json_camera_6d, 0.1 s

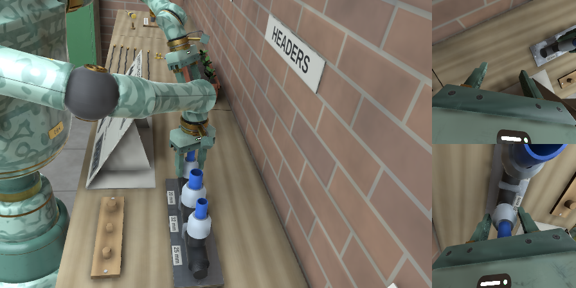R -70 65 948, -11 84 53, -79 25 -56, 57. L -75 -176 1110, 26 90 34, -46 43 -78, 70. Base. Camera 672, 12 -83 -54
{"right": {"position": [-0.070, 0.065, 0.948], "rotation": [0.603, 0.480, -0.637, -0.790, 0.245, -0.563], "gripper": 0.057}, "left": {"position": [-0.075, -0.176, 1.110], "rotation": [0.846, -0.045, -0.532, -0.464, 0.429, -0.775], "gripper": 0.070}, "base": [0.000, 0.000, 0.000]}

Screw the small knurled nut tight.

{"right": {"position": [-0.070, 0.065, 0.948], "rotation": [0.921, 0.287, -0.265, -0.374, 0.451, -0.810], "gripper": 0.057}, "left": {"position": [-0.075, -0.176, 1.110], "rotation": [0.846, -0.045, -0.532, -0.464, 0.429, -0.775], "gripper": 0.070}, "base": [0.000, 0.000, 0.000]}
